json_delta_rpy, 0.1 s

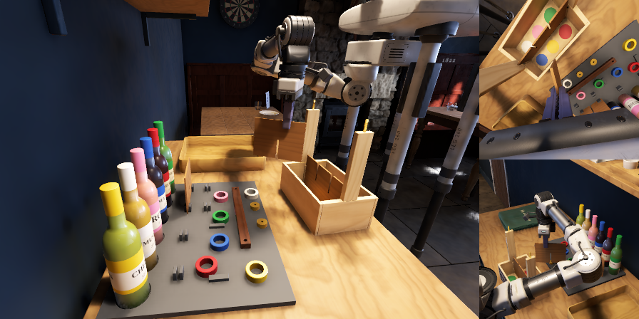R 600 253 254, 1 0 -100, 53 84 0, 3. Base. Camera 847 864 427, -17 -90 -40, -98 18 2

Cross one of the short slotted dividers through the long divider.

{"arm": {"position": {"x": -17.8, "y": 0.2, "z": 1.4}, "rotation": {"roll": 0.4, "pitch": 0.0, "yaw": 4.2}, "grip": 0.00}}
